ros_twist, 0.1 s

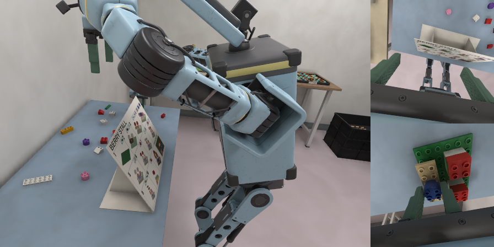R 505 -530 53, 2 -29 -96, 100 4 1, 31. L 465 180 500, 0 0 -100, 2 -100 0, 110. Base. Camera 230 828 681, -2 -88 -47, -99 -3 9

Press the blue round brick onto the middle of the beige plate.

right_twist: {linear: {x: -0.002, y: 0.000, z: 0.009}, angular: {x: 0.00, y: 0.00, z: 0.00}}
right_gripper: {position: 0.044}
left_twist: {linear: {x: 0.000, y: 0.000, z: 0.000}, angular: {x: 0.00, y: 0.00, z: 0.00}}
left_gripper: {position: 0.110}
cmd_vel: {linear: {x: 0.000, y: 0.000}, angular: {z: 0.00}}
